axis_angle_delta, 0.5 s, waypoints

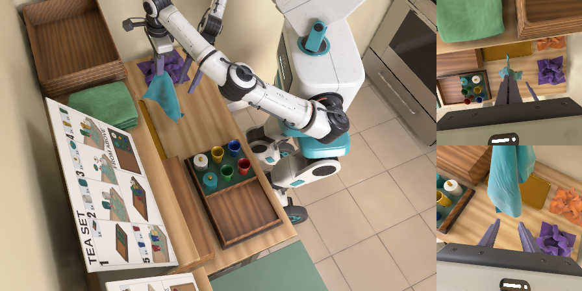R 477 -103 155, 40 31 -86, 62 -78 1, 52. L 557 -15 345, 10 3 -99, 35 -94 1, 2. Base. Camera 435 778 1230, -5 -49 -87, -100 6 3

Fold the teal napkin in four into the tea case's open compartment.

right position: 2.3 -2.4 0.9; rotation: -0.20 0.16 0.97 19.0; gripper: 5.6
left position: 0.0 0.0 0.0; gripper: 0.0
base: 0.0 0.0 0.0
